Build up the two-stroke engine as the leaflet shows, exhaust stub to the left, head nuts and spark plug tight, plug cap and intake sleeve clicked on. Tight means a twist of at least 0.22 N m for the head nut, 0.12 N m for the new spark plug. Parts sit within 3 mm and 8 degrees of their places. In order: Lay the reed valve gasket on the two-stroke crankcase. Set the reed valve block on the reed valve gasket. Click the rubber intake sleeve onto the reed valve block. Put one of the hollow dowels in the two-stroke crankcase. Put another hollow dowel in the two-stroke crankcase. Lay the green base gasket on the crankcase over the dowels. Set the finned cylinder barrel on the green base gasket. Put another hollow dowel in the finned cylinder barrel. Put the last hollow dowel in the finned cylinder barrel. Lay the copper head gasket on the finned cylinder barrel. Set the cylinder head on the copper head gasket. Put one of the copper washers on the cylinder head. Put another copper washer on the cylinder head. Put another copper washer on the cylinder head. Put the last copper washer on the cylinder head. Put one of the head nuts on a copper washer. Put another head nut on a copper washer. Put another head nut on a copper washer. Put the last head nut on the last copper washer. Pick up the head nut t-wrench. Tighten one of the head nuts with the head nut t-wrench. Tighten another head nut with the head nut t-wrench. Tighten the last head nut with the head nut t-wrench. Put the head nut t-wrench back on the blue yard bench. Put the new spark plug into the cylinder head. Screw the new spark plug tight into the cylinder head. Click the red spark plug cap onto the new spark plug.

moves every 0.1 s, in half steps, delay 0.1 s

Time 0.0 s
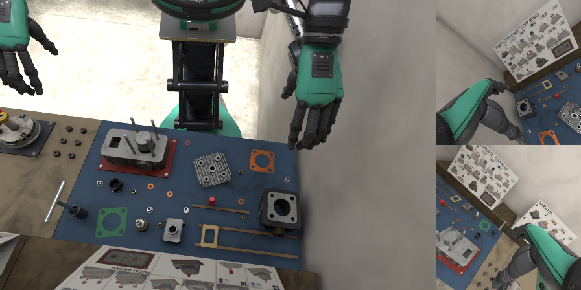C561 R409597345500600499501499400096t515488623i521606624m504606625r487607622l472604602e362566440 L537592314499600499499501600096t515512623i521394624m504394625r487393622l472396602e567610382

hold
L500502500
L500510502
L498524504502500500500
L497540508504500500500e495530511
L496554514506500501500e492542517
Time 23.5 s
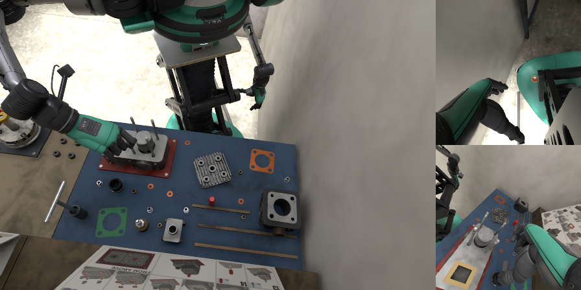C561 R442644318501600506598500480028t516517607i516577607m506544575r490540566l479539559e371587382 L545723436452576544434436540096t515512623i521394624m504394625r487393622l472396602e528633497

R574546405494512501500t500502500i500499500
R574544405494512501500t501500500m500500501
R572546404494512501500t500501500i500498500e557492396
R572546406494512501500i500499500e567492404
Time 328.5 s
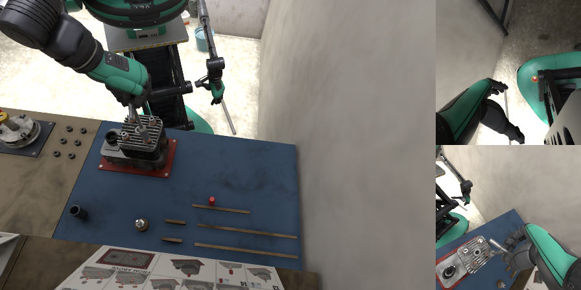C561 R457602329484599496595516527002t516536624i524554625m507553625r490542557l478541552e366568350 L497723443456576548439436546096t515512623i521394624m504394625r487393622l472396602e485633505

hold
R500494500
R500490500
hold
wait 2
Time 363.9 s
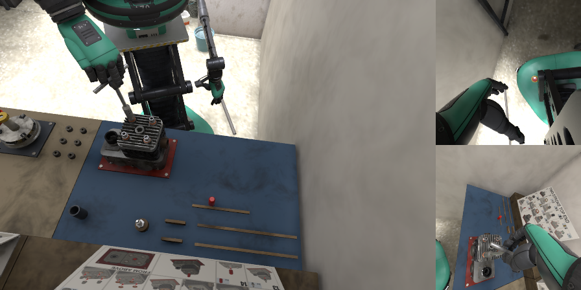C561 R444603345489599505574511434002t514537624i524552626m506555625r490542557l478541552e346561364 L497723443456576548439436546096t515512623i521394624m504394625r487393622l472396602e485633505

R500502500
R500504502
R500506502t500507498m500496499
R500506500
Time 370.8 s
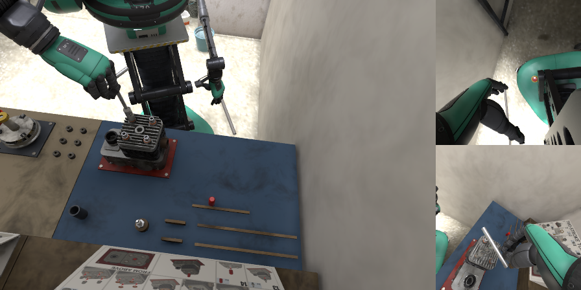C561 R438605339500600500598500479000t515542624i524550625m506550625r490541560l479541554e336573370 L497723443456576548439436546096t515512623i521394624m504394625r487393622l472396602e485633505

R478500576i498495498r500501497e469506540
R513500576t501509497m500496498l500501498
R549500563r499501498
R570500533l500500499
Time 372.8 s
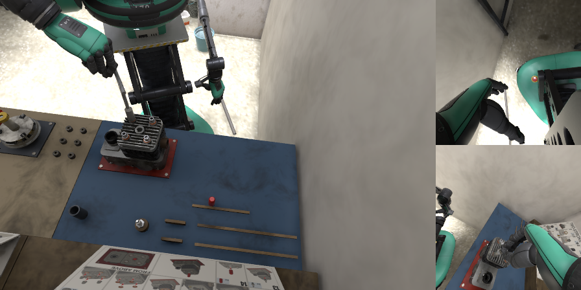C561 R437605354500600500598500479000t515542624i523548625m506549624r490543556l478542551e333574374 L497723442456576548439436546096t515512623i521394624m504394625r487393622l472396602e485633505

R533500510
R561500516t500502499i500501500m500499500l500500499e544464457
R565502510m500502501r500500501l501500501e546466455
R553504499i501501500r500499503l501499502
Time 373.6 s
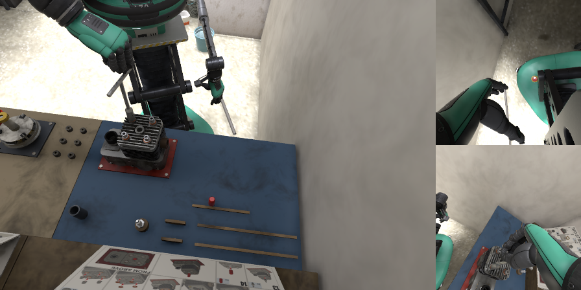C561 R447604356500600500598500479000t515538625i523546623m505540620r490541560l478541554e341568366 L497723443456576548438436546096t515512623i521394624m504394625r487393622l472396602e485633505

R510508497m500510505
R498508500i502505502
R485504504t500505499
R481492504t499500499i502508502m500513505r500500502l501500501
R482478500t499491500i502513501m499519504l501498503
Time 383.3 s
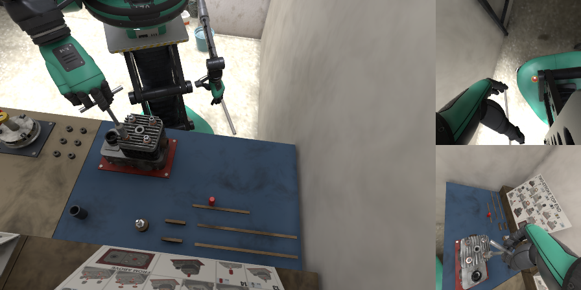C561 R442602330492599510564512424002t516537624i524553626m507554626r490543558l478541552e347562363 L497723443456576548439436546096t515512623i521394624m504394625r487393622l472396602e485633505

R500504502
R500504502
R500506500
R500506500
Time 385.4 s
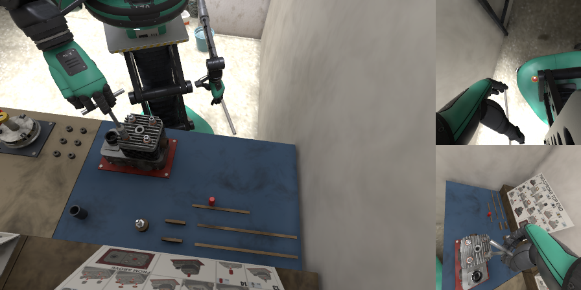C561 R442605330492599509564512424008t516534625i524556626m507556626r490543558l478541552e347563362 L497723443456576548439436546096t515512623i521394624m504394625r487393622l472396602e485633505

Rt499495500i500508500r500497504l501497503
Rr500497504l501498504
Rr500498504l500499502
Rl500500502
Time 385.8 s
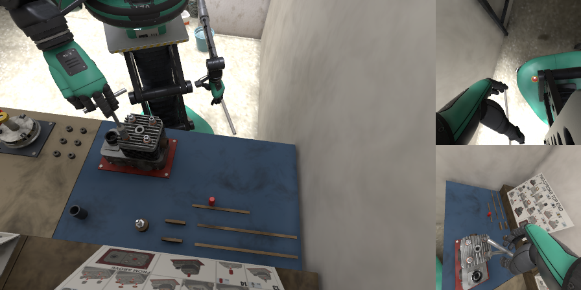C561 R442605330492599509564512424023t515528625i524565626m507565625r490539562l478539556e347563362 L497723443456576548439436546096t515512623i521394624m504394625r487393622l472396602e485633505

R500496500r500500502l501500502
R500486500l501500502
R500472502t500504500i499496500m500497500r500501502l501500502
R497466506498500500500t500506500i499494500m500495500
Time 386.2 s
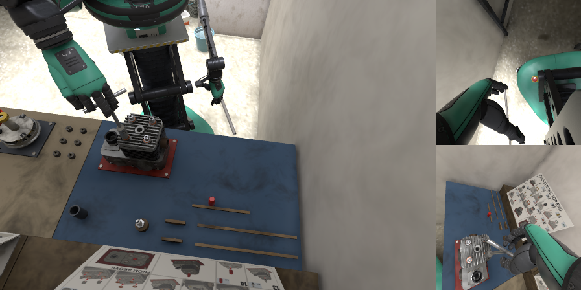C561 R442603330492599510564512424022t515528625i524565626m507565625r490539565l479539558e347563363 L497723443456576548439436546096t515512623i521394624m504394625r487393622l472396602e485633505

R492468513496500498500t500506500i500493500m500495500l500500501
R482480528493500495500t500506500i500493500m500495500
R475494539489500491500t500505500i500493500m500495500
R473506539489500491500t500505500i500493500m500495500
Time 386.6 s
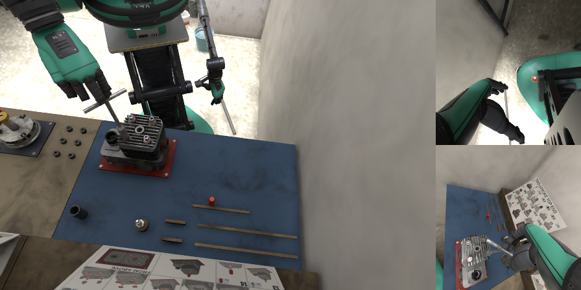C561 R439598334495600505564507424008t515535625i524557626m507559625r490540566l479539559e342564367 L497723443456576548439436546096t515512623i521394624m504394625r487393622l472396602e485633505

R478516531491500493500t500506500m500494500
R488526519t500506500m500494500
R499532510t500504499i499497499m500498499
R513522510t500507497i499496498m499497498r500500498l500500499
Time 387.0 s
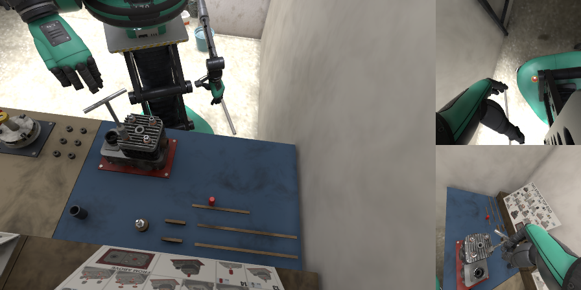C561 R435602339500600500564500423000t515541625i524552626m507552626r490540566l479539559e336568371 L497723443456576548439436546096t515512623i521394624m504394625r487393622l472396602e485633505

R529510514t501509497i499495498m499496498r500500497l501500498
R549502508t500505499i500498499m500498500r500500497l501500497e540468469
R565500494i499498499r500500497
R565498468m500499499l500501498
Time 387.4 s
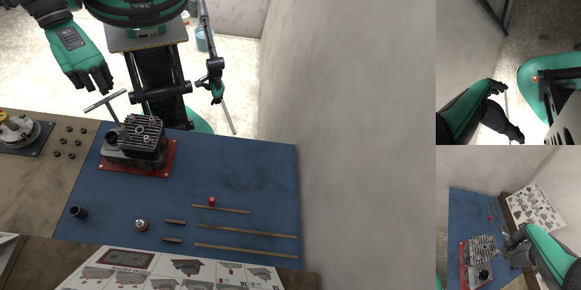C561 R443604341499600500564501423000t515543624i524551626m506551625r490540563l479539557e344563365 L497723443456576548438436546096t515512623i521394624m504394625r487393622l472396602e485633505

R552500442t501503498m500499499r500501498
R520502424t501504498l500501499
R485502424
R449498441498500498500e465518520
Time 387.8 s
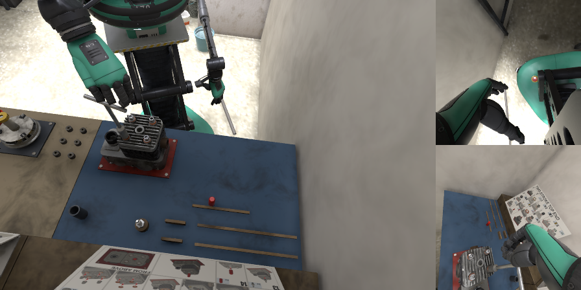C561 R451604328499600501564501423000t515542624i524551625m506551625r490541561l479540555e351563360 L498723443456576548439436546096t515512623i521394624m504394625r487393622l472396602e485633505

R426498466e445522537
R421498504
R431500538
R458498565
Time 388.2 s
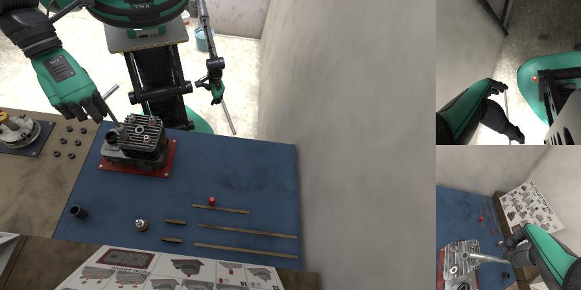C561 R437604324500600500564500423000t515543624i524551625m506552625r490541561l479540555e338569369 L497723443456576548439436546096t515512623i521394624m504394625r487393622l472396602e485633505

R490500579
R529500572
R558500556
R576502522e556456453
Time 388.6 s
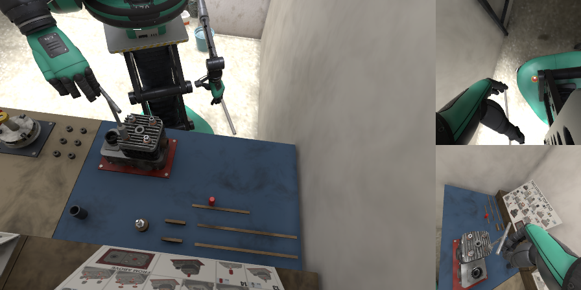C561 R437604339500600499564499423000t515543624i524551625m506552625r490541561l479540555e339567369 L497723443456576548438436546096t515512623i521394624m504394625r487393622l472396602e485633505

R578502488e571456450
R562500453e560472459
R537502430
R498500421
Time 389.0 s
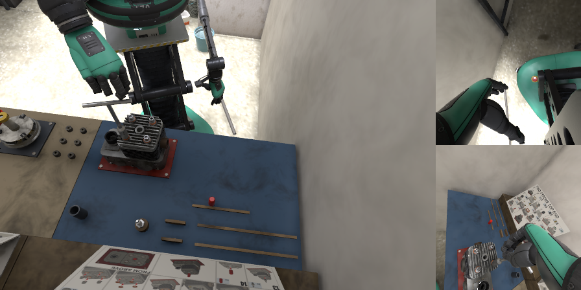C561 R451604335499600500564501424000t515542624i524551625m506551625r490541561l479540555e351561360 L497723443456576548439436546096t515512623i521394624m504394625r487393622l472396602e485633505

R463500429
R433498455
R421500488
R426500525t500505498i499496499m500498499
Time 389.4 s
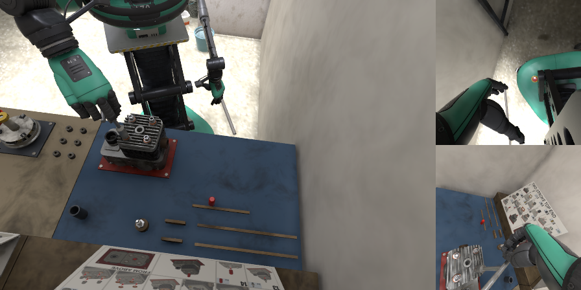C561 R442604322500600500564500423000t515543624i524551625m506552625r490541561l479540555e343567365 L497723442456576548439436546096t515512623i521394624m504394625r487393622l472396602e485633505

R443498555t501510497i499494498m499496498r500501499l500500499
R477498574t501511497m499495498r500501497l500501498
R510500578e495490511
R547502562t501510496i498492497r500501497l500501498
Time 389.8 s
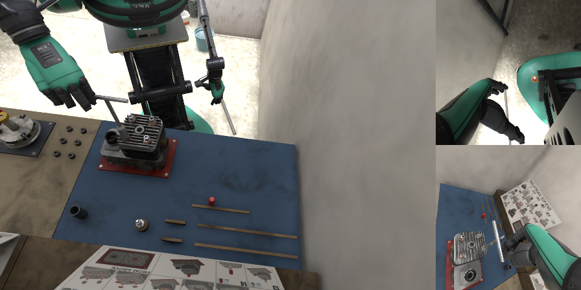C561 R433604334500600499564499423000t515544624i524550625m506551625r490542559l478541554e335570372 L497723443456576548438436546096t515512623i521394624m504394625r487393622l472396602e485633505

R572502537t501509496i498495498m500496498l500501498
R581500500r500501498
R573500467t501510496i498495498
R546502439e548484468
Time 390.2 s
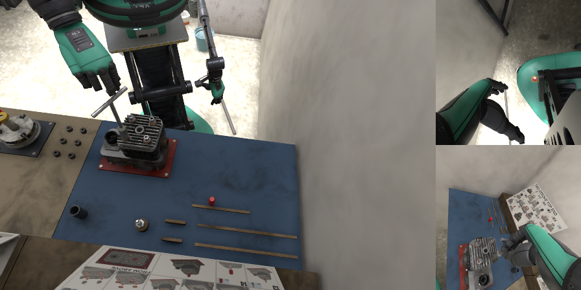C561 R448605339499600500564500423000t515544624i524550625m506550625r490543557l478542552e348562362 L497723443456576548439436546096t515512623i521394624m504394625r487393622l472396602e485633505

R514502423e522498485
R475500426e487512504
R445500441t501502499i499498499m500500499l500500499
R425498474r500500501l501499501
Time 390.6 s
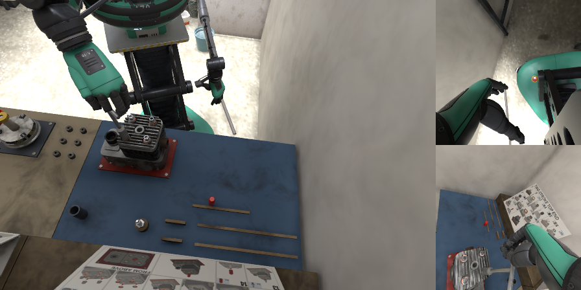C561 R448605325499600500564501424000t515544624i524550625m506551625r490543556l478542551e348564361 L497723443456576548439436546096t515512623i521394624m504394625r487393622l472396602e485633505

R420498508r500499502l501499502
R436498544t501507498i499496498m500497499r500499503
R461500568t501511497i498494498m500495499r500500501
R498500578m500495498r499501499l500500499
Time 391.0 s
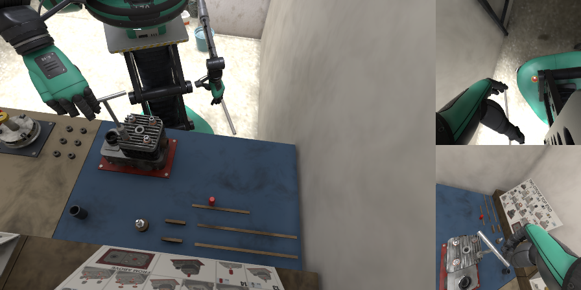C561 R434605328500600500564500423000t515544624i524550625m506551624r490542559l479541553e336570371 L497723443456576548439436546096t515512623i521394624m504394625r487393622l472396602e485633505

R531500572r499501498
R556500549t501509497l500501498e536464470
R568500523t501508497m499496498r500500499
R558500501i499495498
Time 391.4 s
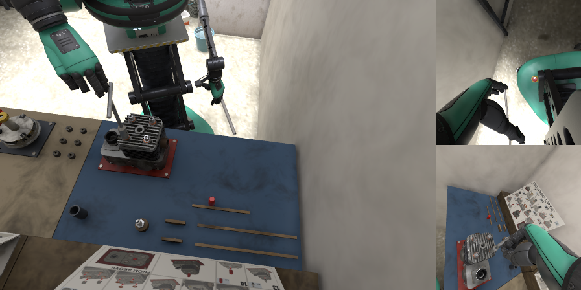C561 R441605341500600499564500423000t515544624i523550625m506551625r490543557l478542551e342565366 L497723443456576548438436546096t515512623i521394624m504394625r487393622l472396602e485633505

R543502491
R527504491t501510496m501501500
hold
Rt500504498i499500500m501505502
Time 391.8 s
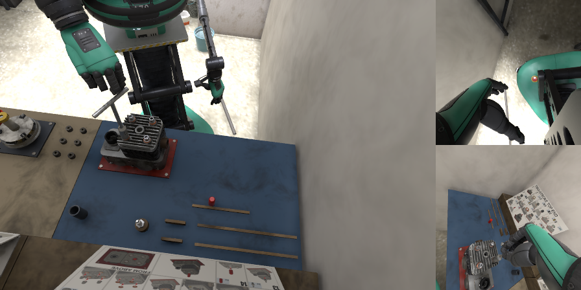C561 R447604341500600499564499423000t515541625i523548625m505545622r490543557l478542551e346562363 L497723443456576548438436546096t515512623i521394624m504394625r487393622l472396602e485633505

Rt501504498i500501500m500506502r500499502l501499502
R509508495r500499503l501499503
R504508497
R492508499m500506503l500499502
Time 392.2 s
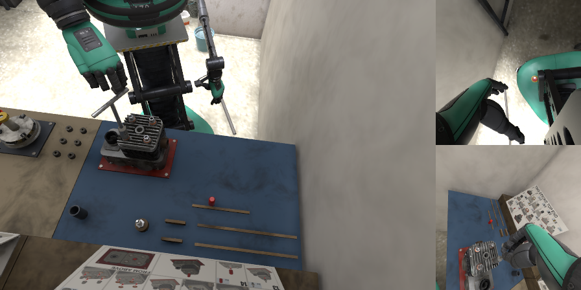C561 R448604341500600499564499423000t515540624i523548624m505545622r490542559l479541553e347562363 L497723443456576548438436546096t515512623i521394624m504394625r487393622l472396602e485633505

R479506503t501504499i501502501m500506503r500500501l501500501
R475492505t500499499i501505501m500509503r500500502l500500501
R477476503502498500500t500490500i501511501m500514502r500500503l501499503
R487470494502492500500t500485500i501514500m500516501r500501503
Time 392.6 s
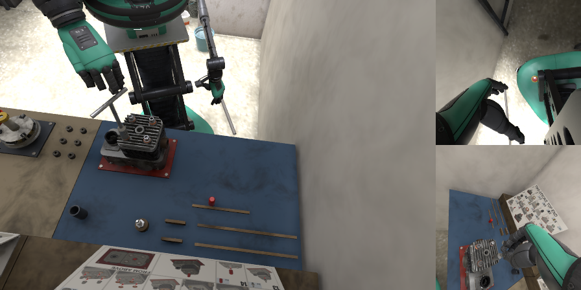C561 R444603342500600499565500424000t515541623i524552625m505553625r490542561l479541555e343564366 L497723443456576548439436546096t515512623i521394624m504394625r487393622l472396602e485633505

R494476487502484500500t500487501i500513500r500500502l500499504
R499486476502472502500r500500502l500500502
R500494466501464504500i499503500m501502500l500500502
R503498462507464509500m501500500r500499501e512498487
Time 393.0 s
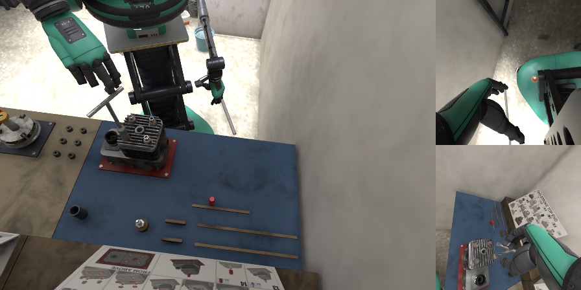C561 R443598338499600500575501434025t515527624i525566626m505567625r490542564l479539559e342565366 L497723443456576548439436546096t515512623i521394624m504394625r487393622l472396602e485633505

R502500466510468513500t500501500r500499501e525488481
R503500474509474511500
R502500484505482509500r500499501
R501498492
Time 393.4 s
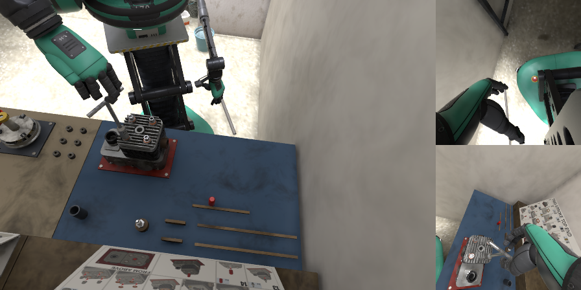C561 R443598332490599505587511453024t515527624i524567626m506567625r490541565l479539560e347564362 L497723443456576548439436546096t515512623i521394624m504394625r487393622l472396602e485633505

R500498498
R500500502500500500500
hold
hold
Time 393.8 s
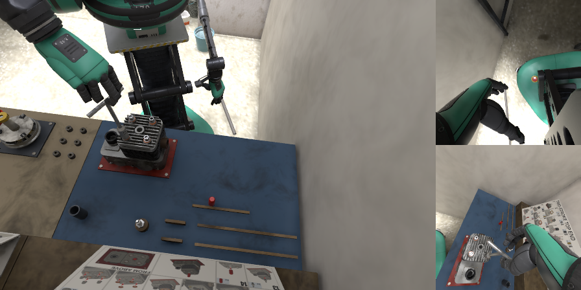C561 R443598331489599505588512454024t515528624i524567626m506567625r490540566l479539560e347564362 L497723443456576548439436546096t515512623i521394624m504394625r487393622l472396602e485633505

hold
hold
R500502498500506500500
R500504498500510500500
R500506498500512500500
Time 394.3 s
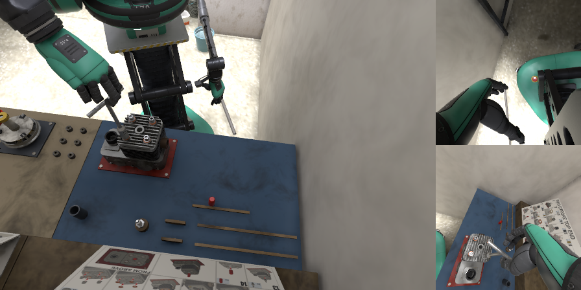C561 R443599331489599506586512451024t515528624i524567626m506567625r490540566l479539560e347564362 L497723443456576548439436546096t515512623i521394624m504394625r487393622l472396602e485633505

R498510498500514500500
R498518498500510500500
R500526500500506500500
R500526500
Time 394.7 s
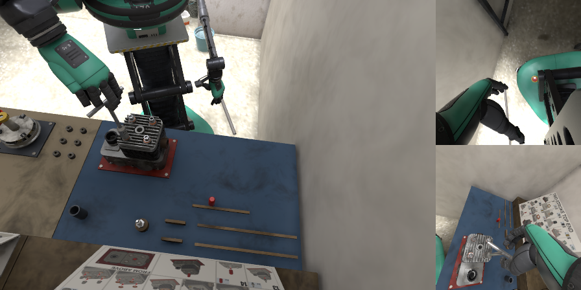C561 R443602331489599507583513445024t515528624i524567626m506567625r490540566l479539560e347564362 L497723443456576548439436546096t515512623i521394624m504394625r487393622l472396602e485633505

R500522500
R500514500
hold
hold
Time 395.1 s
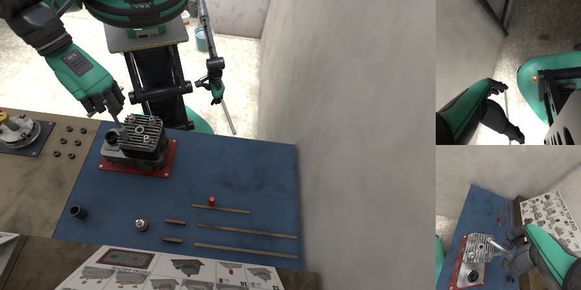C561 R443606331490599507582513445024t515528624i524567626m506567625r490540566l479539560e346566362 L497723443456576548439436546096t515512623i521394624m504394625r487393622l472396602e485633505

Rt500502500i500496500m500497500
Rt500504500i500494500m500495500
Ri500494500m500495500
Rt500504500i500494500m500495500
Rt500503500i500494500m500495500
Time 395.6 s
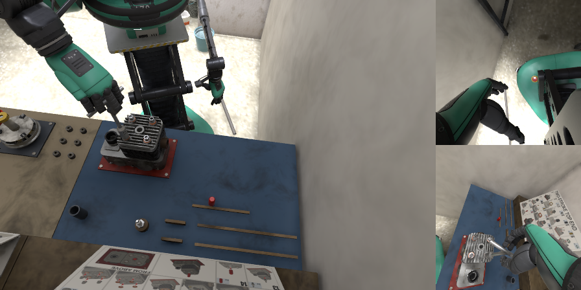C561 R443606331490599507582512445015t515531624i524561626m506562625r490540566l479539560e346566362 L497723443456576548439436546096t515512623i521394624m504394625r487393622l472396602e485633505

Rt499503500i500494500m500495500
Rt499504500i500494500m500495500
Rt500504500i500494499m500495500
Rt500504500m500495500
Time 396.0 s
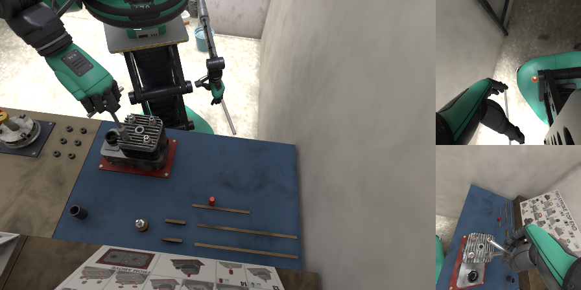C561 R443606331490599507582512445005t515535624i524554626m506556625r490540566l479539560e346566362 L497723443456576548439436546096t515512623i521394624m504394625r487393622l472396602e485633505

Rt500502499i499497499m500499499
Rt501507498i498496499m500499499r500500498l500500498
Rt501508497m500498498r500500497
Rt501508498i499495499r500500497l501500497
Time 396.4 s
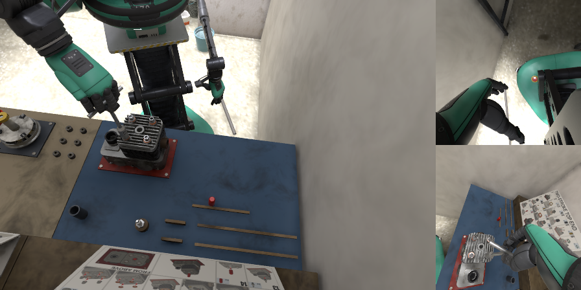C561 R443606331489599507582513445003t515536624i524553626m506554625r490540565l479539559e346566362 L497723443456576548439436546096t515512623i521394624m504394625r487393622l472396602e485633505

Ri499495498m500496498r500500497
Ri499494498r500500497l501501498
Rm499497499r500500497l500500498
hold
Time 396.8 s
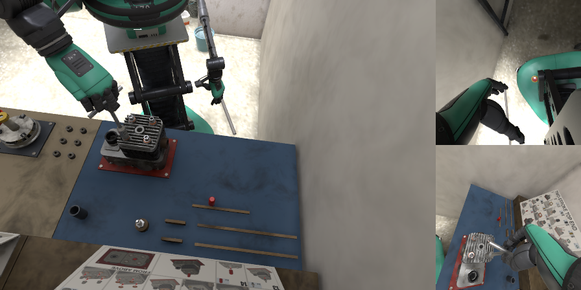C561 R443606331489599507582513445002t515536624i525552626m507554625r490540561l479540555e346566362 L497723443456576548439436546096t515512623i521394624m504394625r487393622l472396602e485633505

R500496500i498495498r500501498l500500498
R500484500
R500470500500502500500
R502456502500506500500r500501499l500501499
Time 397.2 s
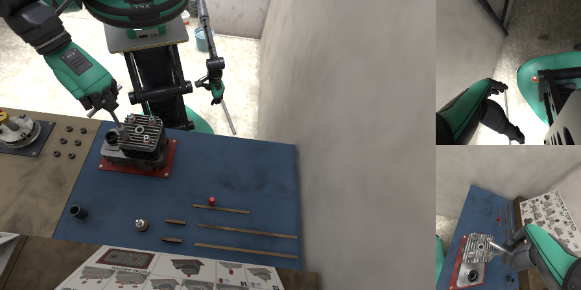C561 R443603331489599507582513444002t515536624i524552626m506554625r490541559l479540554e347565362 L497723443456576548439436546096t515512623i521394624m504394625r487393622l472396602e485633505

R502450502500512500500
R504464502500516500500e508476503
R507480505500518500500i499496499r499501499l500501499
R511492509500524500500
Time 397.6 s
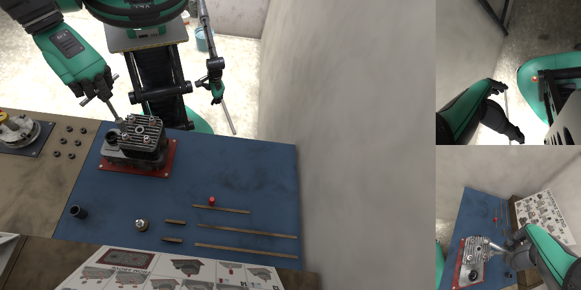C561 R444596331491599508576512436002t515536624i524552626m506554625r490542558l478541553e348561362 L497723443456576548439436546096t515512623i521394624m504394625r487393622l472396602e485633505

R515498512500528500500
R518500514500532500500
R520500515500536502500
R520500517500538502500
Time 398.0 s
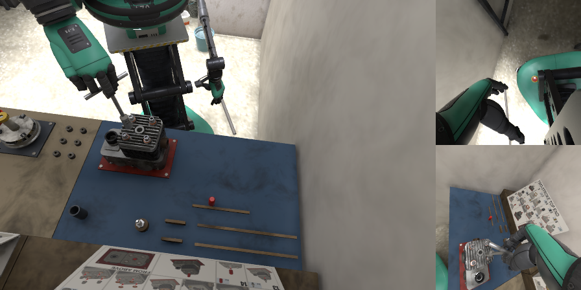C561 R447596334493599510559513420002t514536624i524552626m506554625r490542557l478542552e352557361 L497723443456576548439436546096t515512623i521394624m504394625r487393622l472396602e485633505

R520500517500538500500
R520500515500538500500e533470494
R520500515500538500500e539468495
R520500515500538502500e541470495
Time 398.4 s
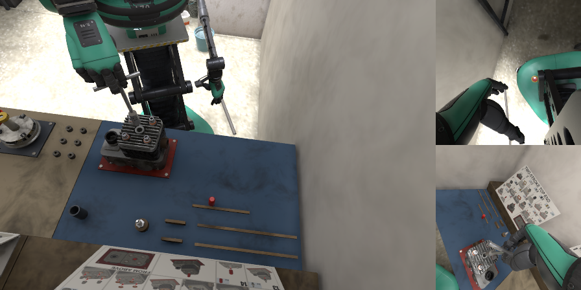C561 R452596338496599512534513407002t514536624i524552626m506554625r490542557l478542552e360551360 L497723443456576548439436546096t515512623i521394624m504394625r487393622l472396602e485633505

R520502517500538502500e543472495
R520500517500538500500
R518498516500538500500
R516500514500534502500
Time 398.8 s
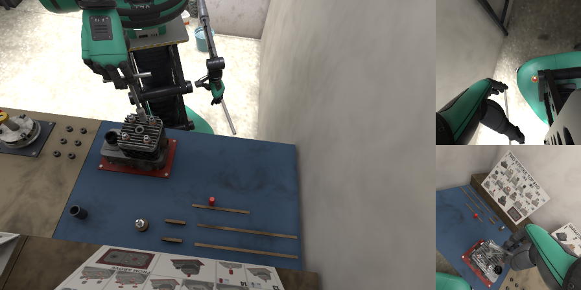C561 R456597341499599513507513401002t514536624i524552626m506554625r490542557l478542552e369546359 L497723443456576548439436546096t515512623i521394624m504394625r487393622l472396602e485633505

R517500512500530502500
R513500512500524500500
R509500509500518500500
R505506505500512500500
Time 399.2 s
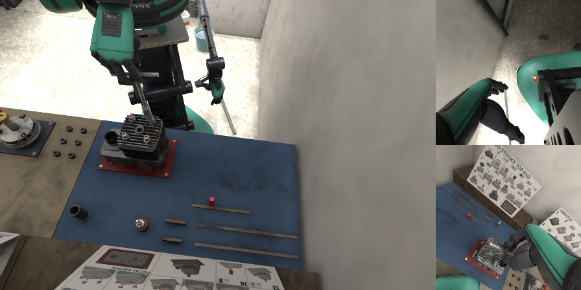C561 R459597343501599513488513402002t514536624i524552626m506554625r490542557l478542552e376543358 L497723443456576548439436546096t515512623i521394624m504394625r487393622l472396602e485633505

R502512502500508500500
hold
R500502500
hold
